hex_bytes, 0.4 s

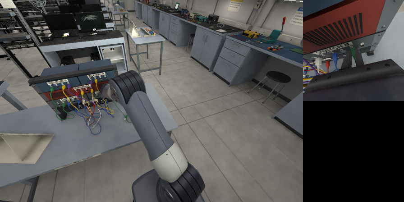R -309 591 664, -25 70 67, 94 0 35, 14. Base. Head -20 45. Camera 753, 0 71 71, 100 0 0

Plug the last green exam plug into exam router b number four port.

7F87FD7D8800800800BE3800800800800800
